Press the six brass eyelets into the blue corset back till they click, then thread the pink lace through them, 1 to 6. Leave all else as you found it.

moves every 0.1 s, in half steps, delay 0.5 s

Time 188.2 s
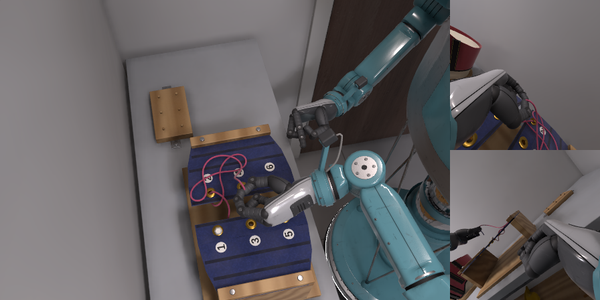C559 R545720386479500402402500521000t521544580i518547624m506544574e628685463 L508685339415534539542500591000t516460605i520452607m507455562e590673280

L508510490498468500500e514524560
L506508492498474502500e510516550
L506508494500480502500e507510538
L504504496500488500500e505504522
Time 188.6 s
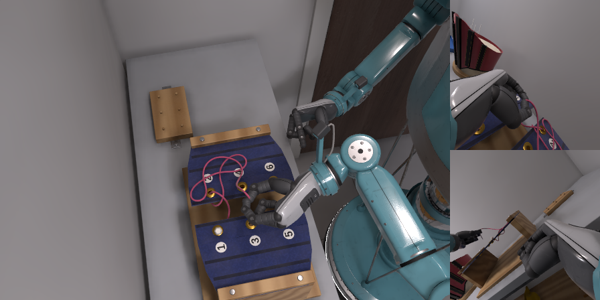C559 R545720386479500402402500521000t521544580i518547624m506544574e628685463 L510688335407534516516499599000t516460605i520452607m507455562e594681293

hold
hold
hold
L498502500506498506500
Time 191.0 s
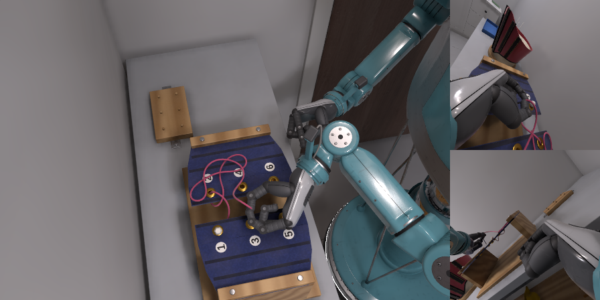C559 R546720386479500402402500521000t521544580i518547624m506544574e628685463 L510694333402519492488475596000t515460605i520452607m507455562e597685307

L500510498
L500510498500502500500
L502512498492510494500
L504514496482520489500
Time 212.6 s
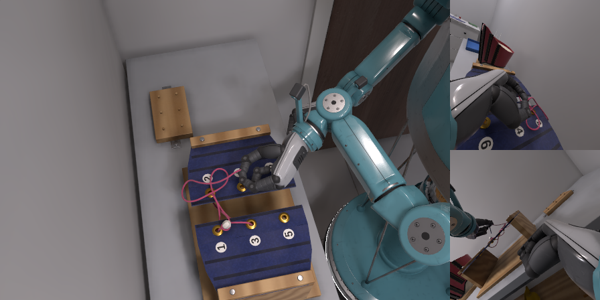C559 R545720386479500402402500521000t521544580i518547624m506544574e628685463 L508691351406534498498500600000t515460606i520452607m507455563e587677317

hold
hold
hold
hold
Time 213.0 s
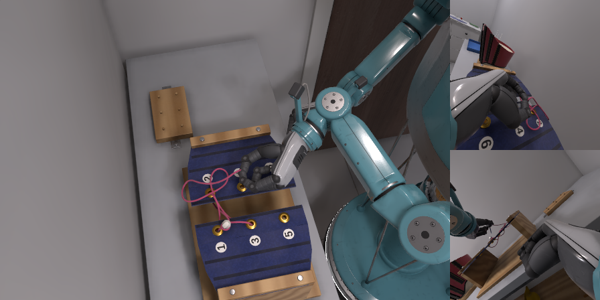C559 R545720386479500402402500521000t521544580i518547624m506544574e628685463 L508691351406535497497500600000t515460606i520452607m507455563e587677317

hold
L500502502506498506500
L500502504512496512500
L498504506519496517500
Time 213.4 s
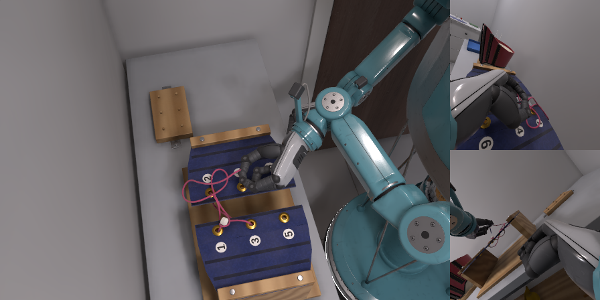C559 R545720386479500402402500521000t521544580i518547624m506544574e628685463 L508691351406535498497500600000t515460606i520452607m507455563e587677317

L498506506523496519500
L498506506523494519500
L498504506519494517500
L500504504514496513500e498498504
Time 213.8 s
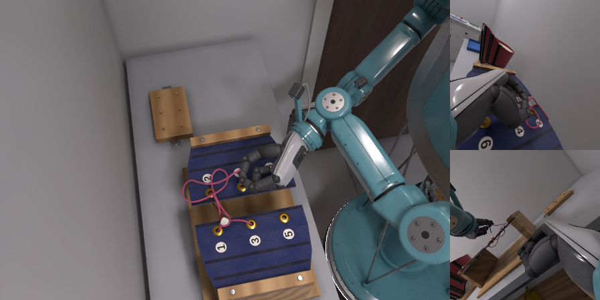C559 R545720386479500402402500521000t521544580i518547624m506544574e628685463 L508691351406533498497498600000t515460606i520452607m507455563e587677317

L500506502510498510500
L500508500e492494496
L500512502502500502500e494494498
hold
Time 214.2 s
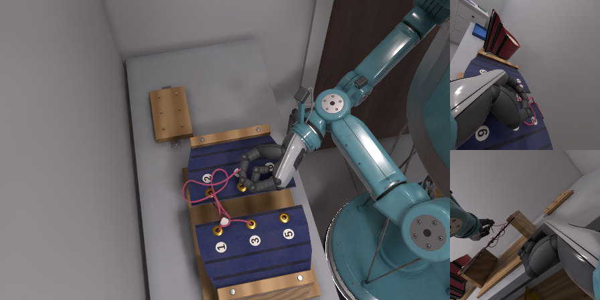C559 R545720386479500402402500521000t521544580i518547624m506544574e628685463 L507691352402521498494483598000t515460606i520452607m507455563e589678319

hold
hold
L498502502
L496502502
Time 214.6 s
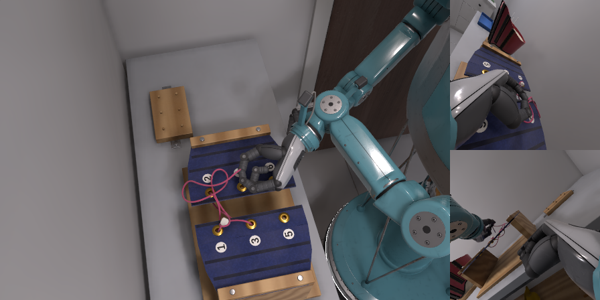C559 R545720386479500402402500521000t521544580i518547624m506544574e628685463 L507692353401514498494475597000t515460606i520452607m507455563e588677320

L498504502
L500506500
L502510500
L500510498
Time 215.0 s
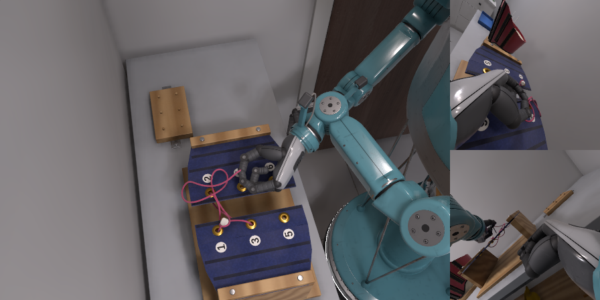C559 R546720386479500402402500521000t521544580i518547624m506544574e628685463 L507693353401514498494475597000t515460606i520452607m507455563e588677320

L500510498
L500510498
L502510498494508494500
L502510496486514489500
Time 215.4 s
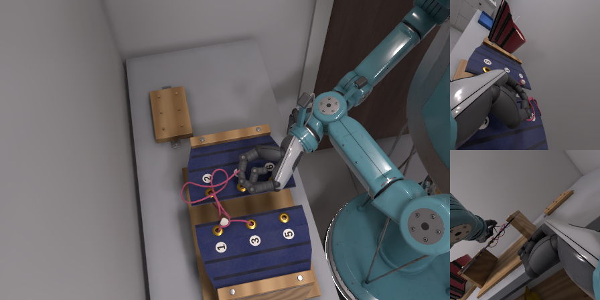C559 R545720386479500402402500521000t521544580i518547624m506544574e628685463 L507694354401514498494475597000t515460606i520452607m507455563e589677321

L502510494482518487500
L502510496482518487500
L502510496482520487500e495500462
L502510496482520489500e493496462
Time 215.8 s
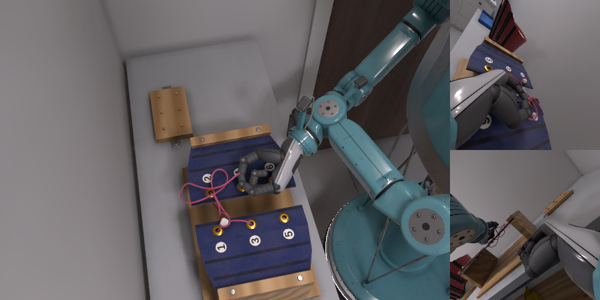C559 R545720386479500402402500521000t521544580i518547624m506544574e628685463 L507696353401514498495475597000t515460606i520452607m507455563e589678320

L502510494482520489500
L502510496484518487500
L502506498490510490500t504488493i502512491
L500504498496504496500t504492496i502508495m500499499
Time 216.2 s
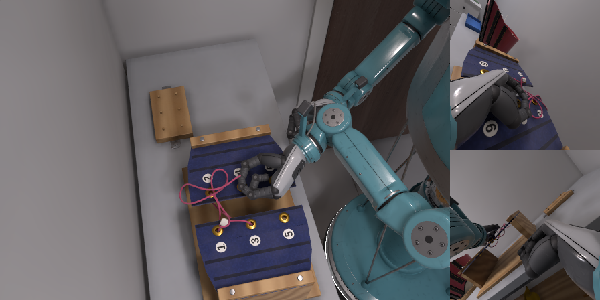C559 R545720386479500402402500521000t521544580i518547624m506544574e628685463 L507699353403524508505488599000t515460606i520452607m507455563e589679313

Lt504493496
L500502500t504491496i502509494
Lt504489494i502510492m500500501
Lt505488493i503512491
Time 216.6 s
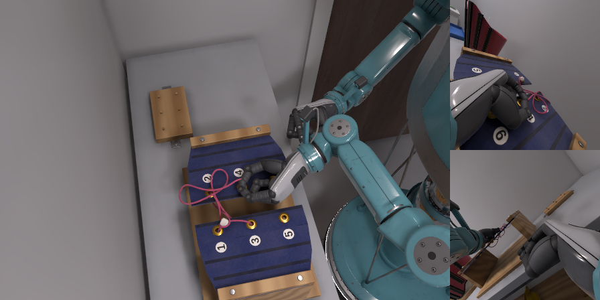C559 R546720386479500402402500521000t521544580i518547624m506544574e628685463 L508701352407533516517498599000t515460606i520452607m507455563e588678307

Lt505486492i503513490
Lt505485491i503514489
Lt505484490
Li503515488
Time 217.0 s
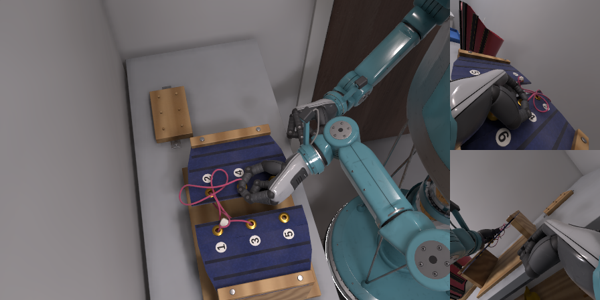C559 R546720386479500402402500521000t521544580i518547624m506544574e628685463 L508701352408535518519500598000t515461606i520452607m507454562e588678306

hold
hold
hold
hold
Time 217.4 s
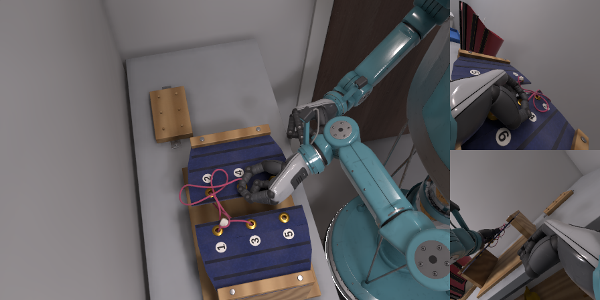C559 R546720386479500402402500521000t521544580i518547624m506544574e628685463 L508701352408535518519500598000t514461606i520452607m507455563e588678306

hold
L500502498500502502500i503514489
L500500498500506502500t505491494i502507493m500500502e508508488
L500500498500510500500t503502500i499492500m500502507e511510484
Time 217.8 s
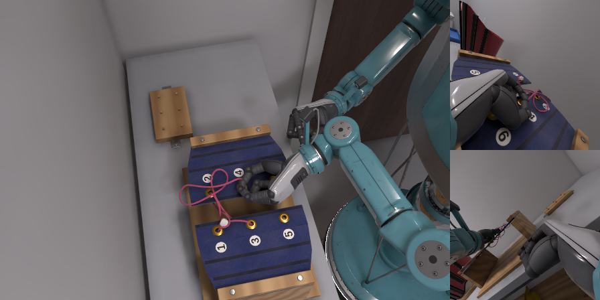C559 R546720386479500402402500521000t521544580i518547624m506544574e628685463 L508701352408535518519500598000t514460606i520452607m507455563e588678306

L500500498502510500500t503509499i498486501m500501507e513510484
L502498498500510500500t503513502i498482501m499501509
L504498500500510502500t501511501i498486500m499500507e515510483
L514492498502510504500i499493500e523518481
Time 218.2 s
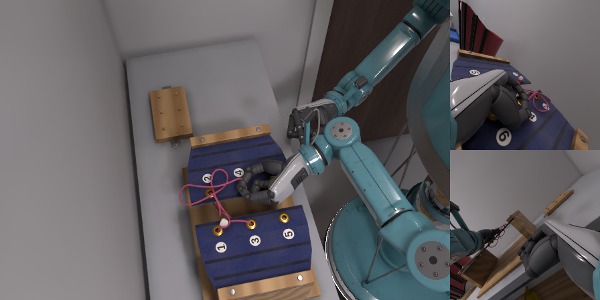C559 R546720386479500402402500521000t521544580i518547624m506544574e628685463 L508701352408534519520500598000t514461606i520452607m507455563e588678306

L530488493502510506500m500500501
L550486494504512510500i500501500
L566486496507514516500i500501500
L584490499509518520500
